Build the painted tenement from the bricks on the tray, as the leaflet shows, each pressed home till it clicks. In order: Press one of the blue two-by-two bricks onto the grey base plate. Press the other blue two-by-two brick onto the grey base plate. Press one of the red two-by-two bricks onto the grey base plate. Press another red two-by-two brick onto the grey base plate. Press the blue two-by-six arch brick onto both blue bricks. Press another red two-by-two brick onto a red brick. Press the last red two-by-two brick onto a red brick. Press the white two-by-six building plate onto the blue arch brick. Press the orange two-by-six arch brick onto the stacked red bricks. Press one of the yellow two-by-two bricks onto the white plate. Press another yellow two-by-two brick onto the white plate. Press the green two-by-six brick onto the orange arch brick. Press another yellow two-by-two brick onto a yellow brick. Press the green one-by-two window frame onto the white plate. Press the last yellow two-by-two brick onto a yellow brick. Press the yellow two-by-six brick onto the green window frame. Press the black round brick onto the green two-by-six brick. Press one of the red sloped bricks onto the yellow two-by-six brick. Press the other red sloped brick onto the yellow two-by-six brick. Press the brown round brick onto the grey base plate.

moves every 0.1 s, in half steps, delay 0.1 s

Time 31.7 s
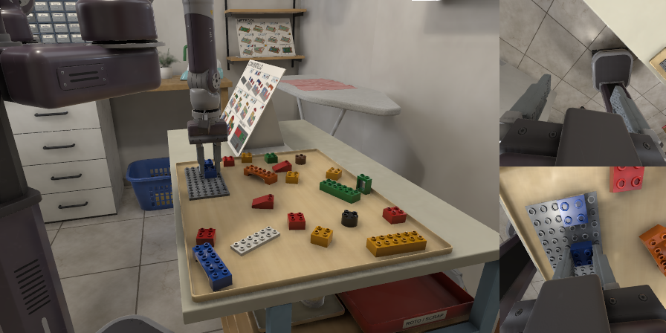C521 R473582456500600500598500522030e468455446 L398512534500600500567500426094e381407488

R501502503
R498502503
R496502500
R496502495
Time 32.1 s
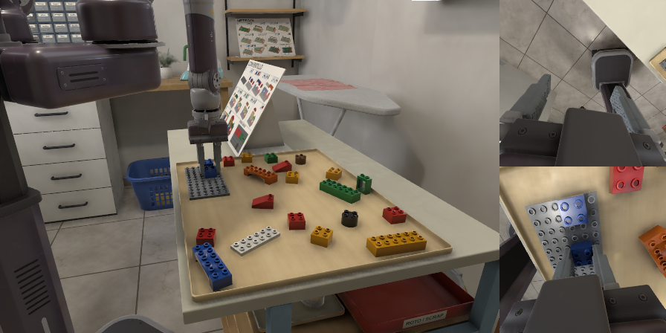C521 R472582456500600500598500522030e468455447 L398512534500600500567500426094e381407488

R498502492e497504489
R503502492
R502508497
R500514500
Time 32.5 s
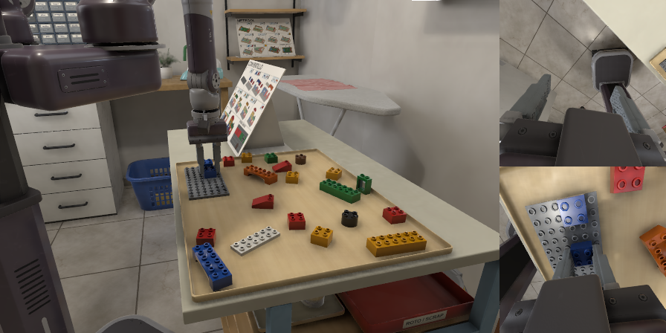C521 R473582456500600500598500522030e468456445 L398512534500600500567500426094e381407487

R500516500
R500514500
R500516500
R500514500
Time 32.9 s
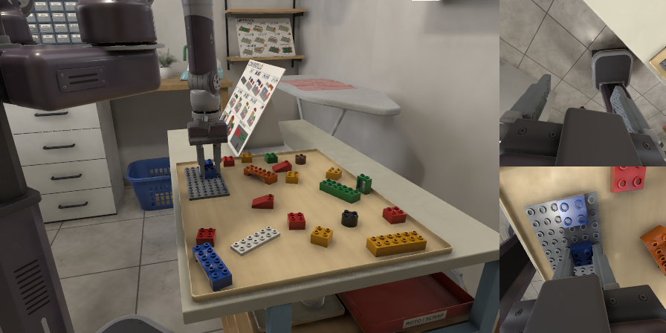C521 R473582456500600500598500522030e468456446 L398512534500600500567500426094e381407487

R500508500
R500502500502500501510
R498500499502500501508e504498505
Re504500505
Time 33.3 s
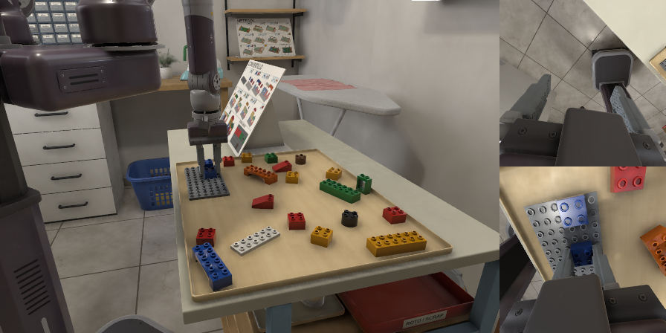C521 R473583456500600500598500522040e468456446 L398513534500600500567500426094e381407487

hold
hold
hold
hold
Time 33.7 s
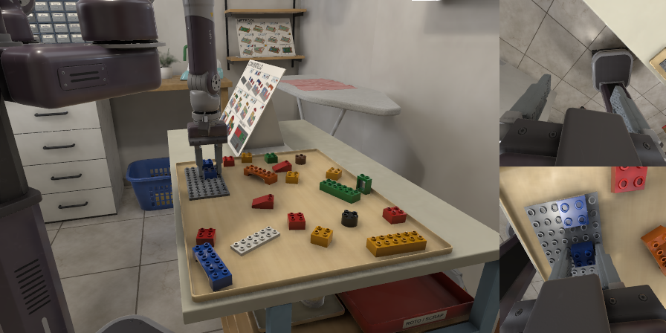C521 R472583456500600500597500522038e468456446 L398512534500600500567500426094e381407488

hold
R502472504e504472505 Le500500500
R508448514500502500500e508450514 Le498500499
R520450543e522452544 Le500502500
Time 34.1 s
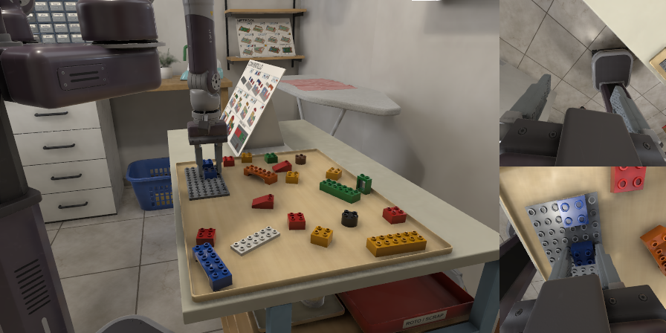C521 R473579457500600500598500522038e469451448 L398512534500600500567500426094e381407488

R533472575500504500500e531474567 Le500504500
R539496591500504500500e525504558
R540512587500504500500e513526532 Le499502497
R531518567500504500500
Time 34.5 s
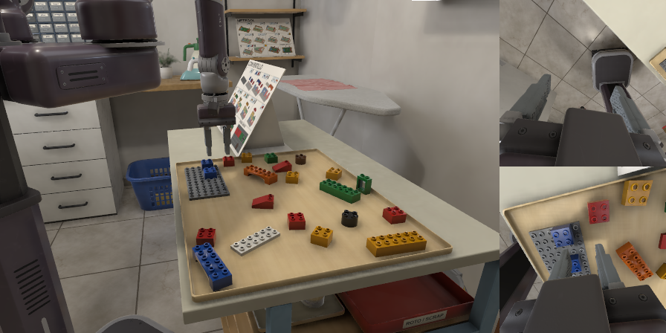C521 R479574470500600500598500520038e473449457 L398513534500600500567500426094e381407487

R520520543501504498500
R511512521
R503504507
hold
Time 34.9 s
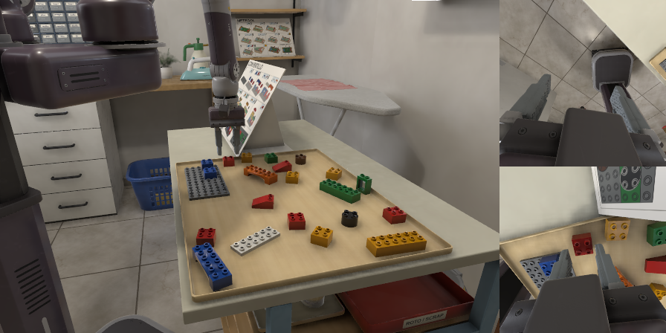C521 R484578481500600500598500517038e474455461 L398512534500600500567500426094e381407487

hold
R500514500500502500500
R499532502500504500500
R499534502
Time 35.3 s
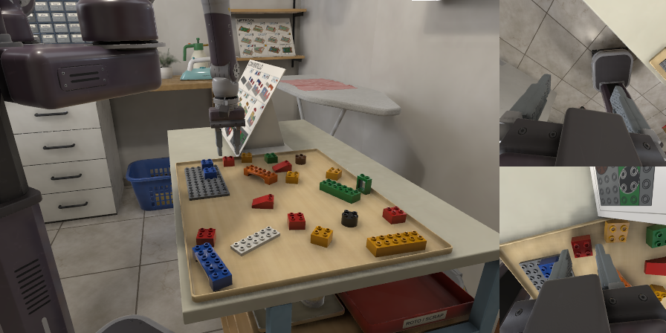C521 R484581481500600500599500516038e475458462 L398512534500600500567500426094e381407487

R498526499
R499512497
hold
hold
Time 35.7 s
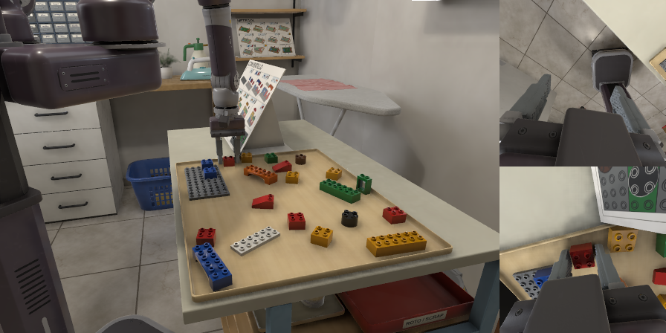C521 R484586481500600500599500516038e475461462 L398512534500600500567500426094e381407487

R498498499502500501480
R500500500
R501500498
hold
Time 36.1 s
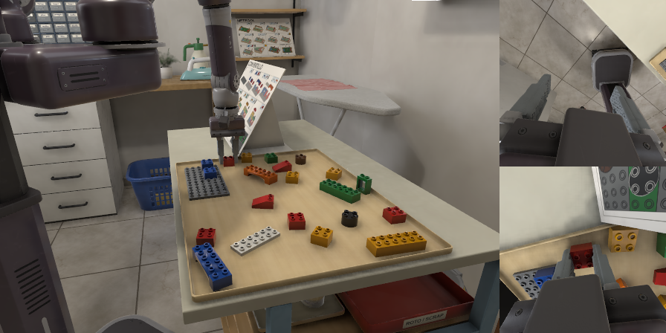C521 R483585481500600500599500516030e475461462 L398512534500600500567500426094e381407487

R499496497
R499474494
R496452488
R490446460500498500500
